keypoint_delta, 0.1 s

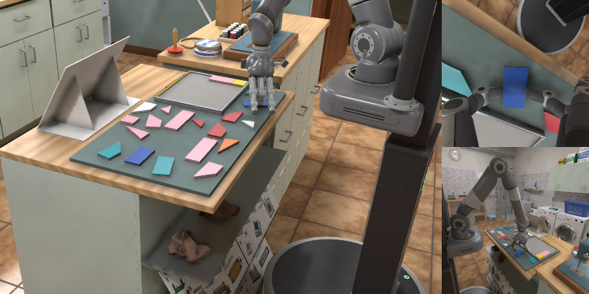R 164 726 1697, 0 100 -4, 12 -4 -99, 44, tips 0 -35 158, 30 122 159, 0 32 160, -30 123 159. Base. Camera 756, 2 48 88, 100 -5 0

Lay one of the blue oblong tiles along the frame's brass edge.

R499508500499500505501500496t500500500i500503497m500500500r500502498 B500500500
